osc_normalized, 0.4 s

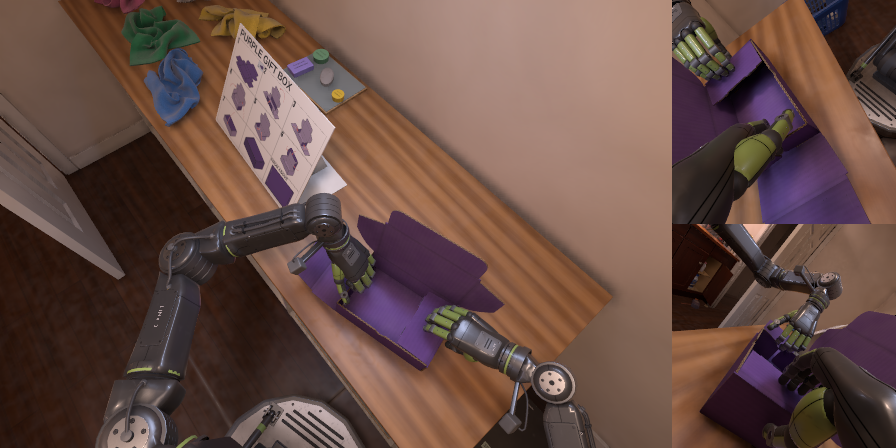R 487 -113 832, 6 47 -88, 0 88 47, 49, tips 15 14 125, 21 79 125, 4 79 125, -12 80 121, -28 82 109. L 487 148 826, 3 30 -95, 1 95 31, 0, tips 65 -96 79, 23 -80 105, 5 -84 111, -13 -79 106, -32 -68 91. Base. Camera 233 -17 1666, 38 25 -89, 56 -83 0

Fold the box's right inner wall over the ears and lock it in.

[0.017, 0.014, -0.140, -0.407, -0.137, -0.044, 0.28, 0.001, 0.052, -0.004, 0.001, -0.035, -0.004, 0.000, -0.027, -0.002, 0.000, -0.048, 0.000, -0.001, -0.050, 0.000, 0.000, 0.000, 0.000, 0.000, 0.000, 0.000, 1.00, 0.000, 0.000, 0.000, -0.007, -0.007, -0.007, 0.000, 0.000, 0.000, 0.000, 0.000, 0.000, 0.000, 0.000, 0.000, 0.000, 0.001, 0.001]
